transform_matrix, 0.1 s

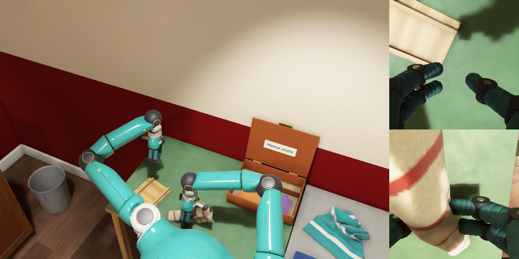R 303 169 60, -1 0 -100, -100 -7 1, 21, tips 0 -31 131, 12 3 130, -12 10 129. L 436 422 175, 1 0 -100, 97 26 1, 25, tips 0 21 145, 12 -20 146, -12 -21 146. Base. Camera -437 -284 1336, 65 38 -66, 51 -86 0
right matrix: 0.073 -0.997 -0.009 0.303 -0.997 -0.073 0.001 0.169 -0.002 0.009 -1.000 0.060; gripper: 0.021; thumb: 0.000 -0.031 0.131; index: 0.012 0.003 0.130; middle: -0.012 0.010 0.129
left matrix: -0.260 0.966 0.008 0.436 0.966 0.260 -0.004 0.422 -0.006 0.007 -1.000 0.175; gripper: 0.025; thumb: 0.000 0.021 0.145; index: 0.012 -0.020 0.146; middle: -0.012 -0.021 0.146
base: 0.000 0.000 0.000

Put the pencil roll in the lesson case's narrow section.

right matrix: 0.073 -0.997 -0.009 0.302 -0.997 -0.074 0.001 0.168 -0.002 0.009 -1.000 0.052; gripper: 0.020; thumb: 0.000 -0.031 0.130; index: 0.012 0.002 0.129; middle: -0.012 0.011 0.129
left thumb: 0.000 0.022 0.145; index: 0.012 -0.021 0.146
